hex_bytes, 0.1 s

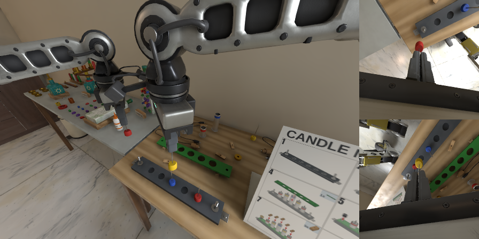R -19 212 199, 0 100 0, -33 0 94, 2. L -181 237 328, 0 100 0, 33 0 -94, 1. Base. Camera 1246, 0 58 82, 100 0 0

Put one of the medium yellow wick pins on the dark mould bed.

800800800800800800FFF7FA803801800800800FEE8008007C1
